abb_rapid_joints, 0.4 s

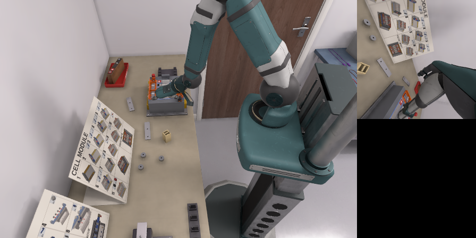R joints 19 33 138 -39 -48, 490 -162 234, 16 -52 -84, 95 30 0, 70, tips 15 -11 123, 15 104 124, 6 44 74. Torso joints 845. Base. Camera 244 579 936, 16 -65 -74, -97 -22 -1
MoveAbsJ [18.8,32.7,138.2,-39.0,-47.5], vmax, fine, tool0;
g_MoveTo 70.3;
Set_thumb [15.3,-11.4,123.3];
Set_index [14.8,104.1,124.2];
Set_middle [6.3,43.7,73.9];
Set_torso [844.6];
Set_base [0.0,0.0,0.0];

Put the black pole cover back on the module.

Stop;
